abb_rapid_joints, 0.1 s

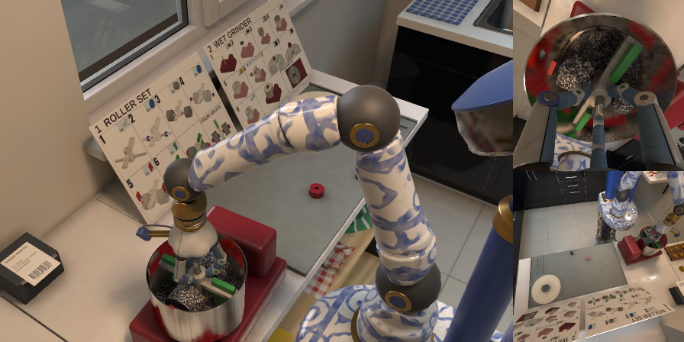R joints -4 15 18 113 -6 54 111, 433 133 1050, -1 0 -100, 6 -100 0, 27, tips 0 -21 145, 19 11 146, -19 11 146. Torso joints 589. Base. Camera -41 657 1961, 40 -62 -67, -84 -55 1
MoveAbsJ [-3.6,14.8,18.4,112.7,-5.6,54.1,111.2], vmax, fine, tool0;
g_MoveTo 27.5;
Set_thumb [0.0,-20.8,144.6];
Set_index [19.2,11.1,145.8];
Set_middle [-19.2,11.2,145.7];
Set_torso [588.8];
Set_base [0.0,0.0,0.0];

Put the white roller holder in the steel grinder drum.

MoveAbsJ [-3.5,14.8,18.4,113.1,-5.6,53.7,111.2], vmax, fine, tool0;
g_MoveTo 12.7;
Set_thumb [0.0,2.1,131.7];
Set_index [-13.9,-4.9,121.8];
Set_middle [13.6,-5.0,121.7];
Set_base [0.2,0.1,0.0];
